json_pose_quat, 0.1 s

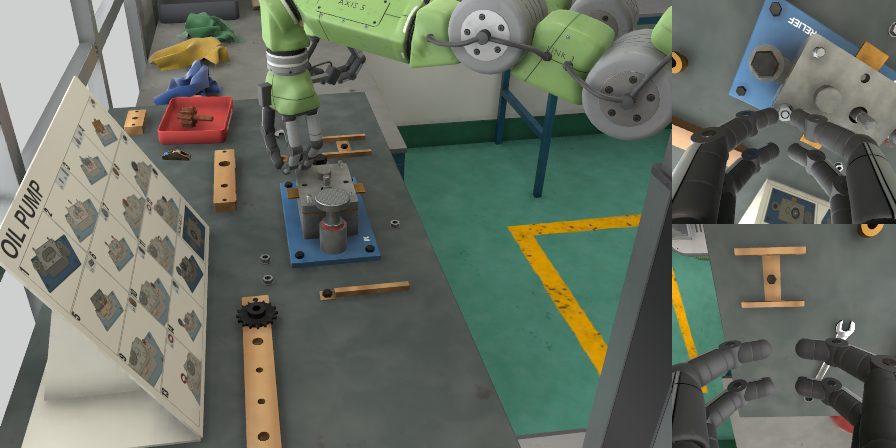R 444 -432 110, 0 0 -100, 100 1 0, 18, tips 18 -17 131, 18 17 130, -18 17 130, -18 -17 130. L 537 -155 92, 0 0 -100, -45 89 0, 9, tips 18 13 147, 18 -13 146, -18 -12 147, -18 12 147. Base. Camera 584 834 606, -10 -84 -54, -99 12 -2
{"right": {"position": [0.444, -0.432, 0.110], "rotation": [0.000, -0.703, -0.711, 0.000], "gripper": 0.018, "thumb": [0.018, -0.017, 0.131], "index": [0.018, 0.017, 0.130], "middle": [-0.018, 0.017, 0.130], "ring": [-0.018, -0.017, 0.130]}, "left": {"position": [0.537, -0.155, 0.092], "rotation": [0.001, -0.233, 0.973, 0.000], "gripper": 0.009, "thumb": [0.018, 0.013, 0.147], "index": [0.018, -0.013, 0.146], "middle": [-0.018, -0.012, 0.147], "ring": [-0.018, 0.012, 0.147]}, "base": [0.000, 0.000, 0.000]}

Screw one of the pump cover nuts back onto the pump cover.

{"right": {"position": [0.445, -0.432, 0.110], "index": [0.018, 0.016, 0.130], "middle": [-0.018, 0.017, 0.131], "ring": [-0.018, -0.016, 0.131]}, "left": {"position": [0.532, -0.149, 0.091], "rotation": [0.002, -0.465, 0.885, 0.000], "gripper": 0.001, "thumb": [0.018, 0.008, 0.146], "index": [0.018, -0.009, 0.146], "middle": [-0.018, -0.007, 0.147], "ring": [-0.018, 0.007, 0.147]}}
